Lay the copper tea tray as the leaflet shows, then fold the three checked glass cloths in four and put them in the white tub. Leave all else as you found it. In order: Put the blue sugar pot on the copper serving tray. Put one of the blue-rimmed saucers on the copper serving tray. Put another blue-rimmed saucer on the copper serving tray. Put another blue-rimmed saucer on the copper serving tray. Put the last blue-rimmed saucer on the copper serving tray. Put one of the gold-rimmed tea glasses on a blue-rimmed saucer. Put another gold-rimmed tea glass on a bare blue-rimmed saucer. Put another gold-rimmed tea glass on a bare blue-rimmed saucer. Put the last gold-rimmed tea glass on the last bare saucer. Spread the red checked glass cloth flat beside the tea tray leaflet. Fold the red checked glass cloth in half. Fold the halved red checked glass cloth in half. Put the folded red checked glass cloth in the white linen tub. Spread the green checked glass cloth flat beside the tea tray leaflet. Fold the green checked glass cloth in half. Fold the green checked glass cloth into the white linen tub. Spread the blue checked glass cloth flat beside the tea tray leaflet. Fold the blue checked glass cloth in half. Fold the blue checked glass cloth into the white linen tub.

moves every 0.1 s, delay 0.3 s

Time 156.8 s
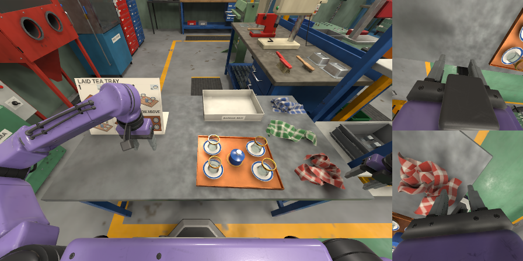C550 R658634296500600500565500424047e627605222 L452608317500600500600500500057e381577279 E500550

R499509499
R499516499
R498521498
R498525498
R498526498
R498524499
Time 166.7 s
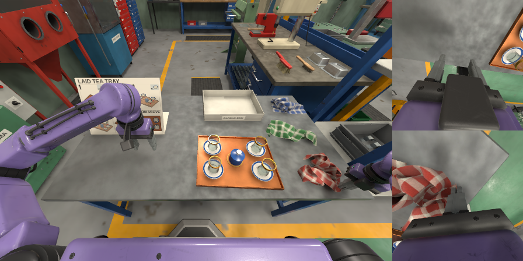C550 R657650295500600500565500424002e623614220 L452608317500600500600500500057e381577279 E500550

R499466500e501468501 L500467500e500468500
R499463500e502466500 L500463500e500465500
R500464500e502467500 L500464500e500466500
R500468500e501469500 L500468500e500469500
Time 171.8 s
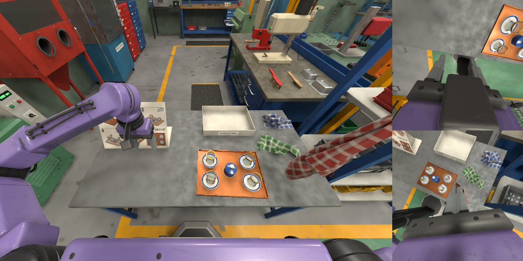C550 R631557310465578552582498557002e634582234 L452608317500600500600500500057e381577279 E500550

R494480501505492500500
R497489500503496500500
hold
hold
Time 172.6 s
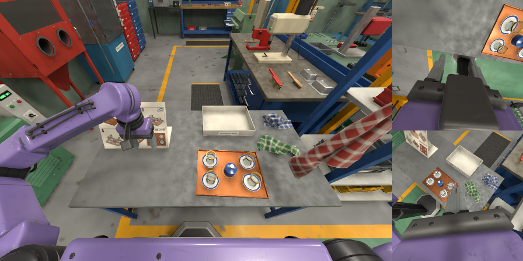C550 R626540312454571553567488573002e634571239 L452608317500600500600500500057e381577279 E500550

hold
hold
hold
hold
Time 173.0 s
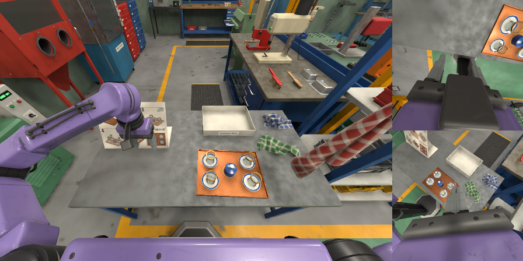C550 R626540312454571553567488573002e634571239 L452608317500600500600500500057e381577279 E500550

hold
hold
hold
hold
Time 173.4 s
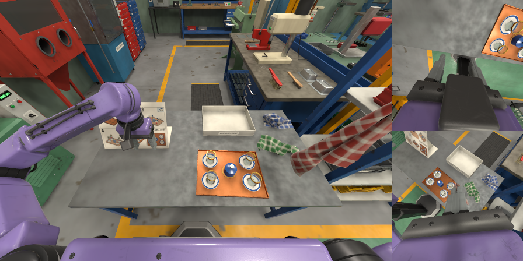C550 R626540312454571553567488573002e634571239 L452608317500600500600500500057e381577279 E500550

hold
hold
hold
hold
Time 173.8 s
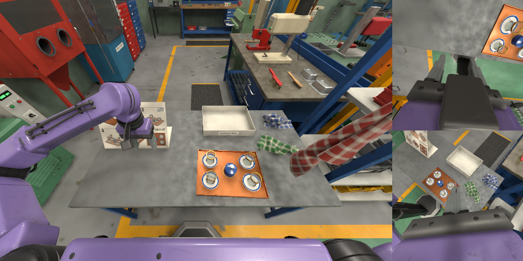C550 R626540312454571553567488573002e634572239 L452608317500600500600500500057e381577279 E500550

hold
hold
hold
hold
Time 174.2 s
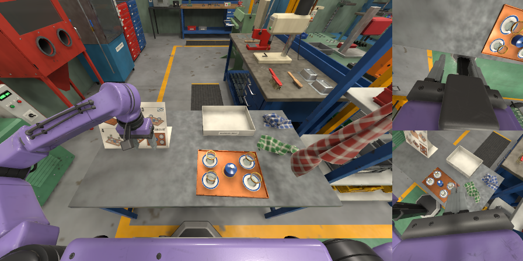C550 R626540312454571553567488573002e634572239 L452608317500600500600500500057e381577279 E500550

hold
hold
hold
hold
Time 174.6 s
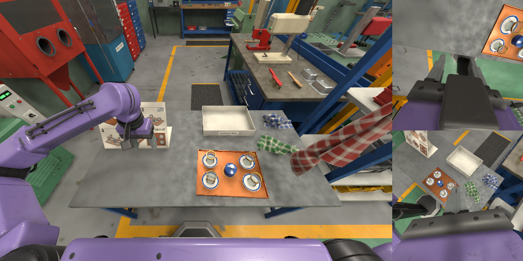C550 R626540312454571553567488573002e634572239 L452608317500600500600500500057e381577279 E500550

hold
hold
hold
hold
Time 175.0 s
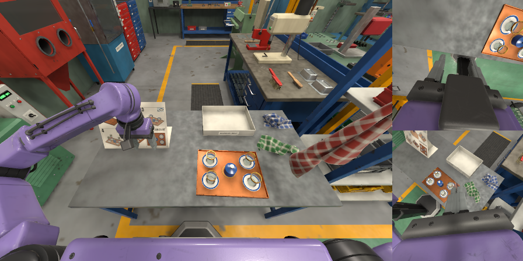C550 R626540312454571553567488573002e634571239 L452608317500600500600500500057e381577279 E500550

hold
hold
hold
hold
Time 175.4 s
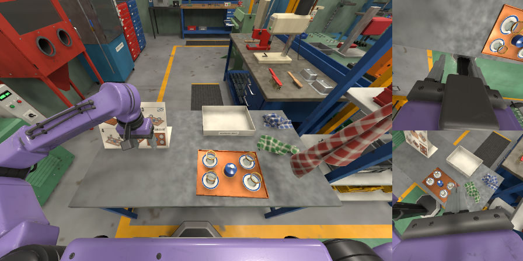C550 R626540312454571553567488573002e634571239 L452608317500600500600500500057e381577279 E500550

hold
hold
hold
hold
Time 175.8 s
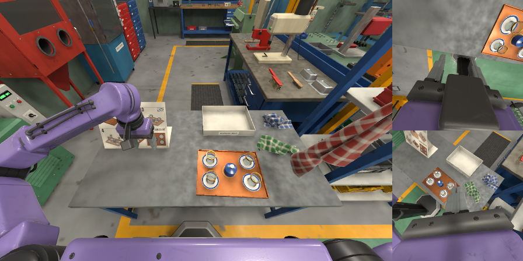C550 R626540312454571553567488573002e634571239 L452608317500600500600500500057e381577279 E500550

hold
hold
hold
hold
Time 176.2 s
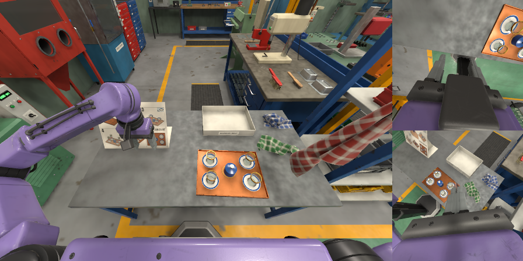C550 R626540312454571553567488573002e634572239 L452608317500600500600500500057e381577279 E500550

hold
hold
hold
hold
